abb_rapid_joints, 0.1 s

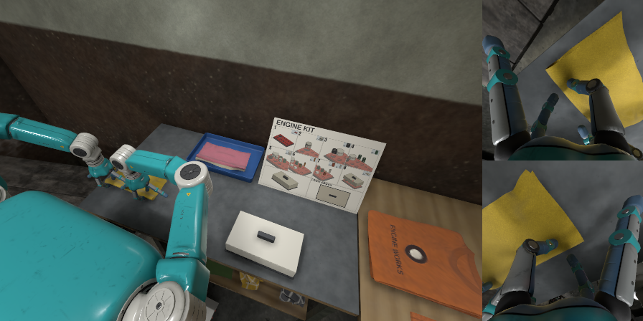R joints 98 -1 -80 73 -91 83 81, 362 141 31, 3 0 -100, -98 -21 -2, 23, tips 0 -18 123, 95 0 109, 0 18 123, -95 0 110. L joints 91 84 -100 132 -94 65 78, 354 315 30, 3 0 -100, 98 20 3, 23, tips 0 18 123, 94 0 110, 0 -18 123, -95 0 110. Torso joints 357. Base. Camera 31 -405 782, 64 25 -72, 39 -92 3
T_ROB_R: MoveAbsJ [97.9,-0.7,-80.1,72.9,-90.5,82.5,80.6], vmax, fine, tool0;
T_ROB_R: g_MoveTo 23.4;
T_ROB_R: Set_thumb [0.0,-18.4,123.4];
T_ROB_R: Set_index [95.3,0.0,109.4];
T_ROB_R: Set_middle [0.0,18.4,123.3];
T_ROB_R: Set_ring [-94.9,0.0,109.8];
T_ROB_L: MoveAbsJ [91.0,84.0,-100.0,132.0,-93.7,65.1,77.6], vmax, fine, tool0;
T_ROB_L: g_MoveTo 22.6;
T_ROB_L: Set_thumb [0.0,18.0,123.3];
T_ROB_L: Set_index [94.4,0.0,110.2];
T_ROB_L: Set_middle [0.0,-18.1,123.3];
T_ROB_L: Set_ring [-94.9,0.0,109.7];
Set_torso [357.2];
Set_base [0.0,0.0,0.0];

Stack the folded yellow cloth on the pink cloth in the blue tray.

T_ROB_R: MoveAbsJ [97.9,-0.8,-80.1,72.9,-90.6,82.5,80.6], vmax, fine, tool0;
T_ROB_R: g_MoveTo 23.1;
T_ROB_R: Set_thumb [0.0,-18.7,123.4];
T_ROB_R: Set_index [96.6,0.0,108.6];
T_ROB_R: Set_middle [0.0,18.3,123.3];
T_ROB_R: Set_ring [-96.1,0.0,109.2];
T_ROB_L: MoveAbsJ [91.0,83.9,-100.0,131.9,-93.7,65.1,77.6], vmax, fine, tool0;
T_ROB_L: g_MoveTo 22.2;
T_ROB_L: Set_thumb [0.0,17.9,123.3];
T_ROB_L: Set_index [96.9,0.0,107.9];
T_ROB_L: Set_middle [0.0,-18.2,123.6];
T_ROB_L: Set_ring [-95.9,0.0,108.4];
